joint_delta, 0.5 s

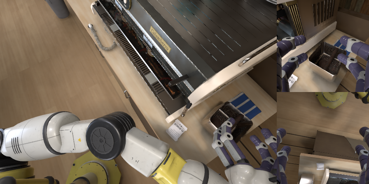R joints 143 10 -90 95 -37 93 141, 376 60 224, 0 1 -100, -59 81 1, 202, tips 29 -117 235, 29 116 235, -29 116 235, -29 -116 235. L joints 112 0 -110 52 -126 109 10, 976 261 143, 42 82 -40, 89 -45 0, 95, tips 29 60 234, 29 -60 235, -29 -60 234, -29 60 234. Torso joints 511. Camera 585 271 697, 2 36 -93, 99 -14 -3

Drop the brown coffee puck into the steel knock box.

Rm500500500 L508494487495517497502501t500500500i500500500m500500500r500500500
